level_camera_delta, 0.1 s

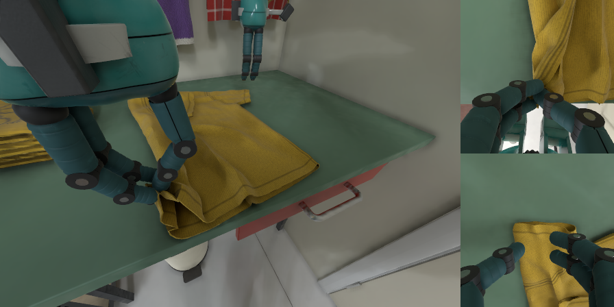R 46 114 453, -2 100 5, 4 5 -100, 27, tips 0 -22 146, 12 21 147, -12 21 147. L -76 125 99, 0 100 0, 94 0 33, 0, tips 0 4 146, 12 -2 145, -12 -7 148. Base. Head -15 42. Camera 1044, 0 67 74, 100 0 0

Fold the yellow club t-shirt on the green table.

R500500500500500500501t500500500i500500501m500500501 L484500495500497500500t500477486i500514492m500521490 B500500500
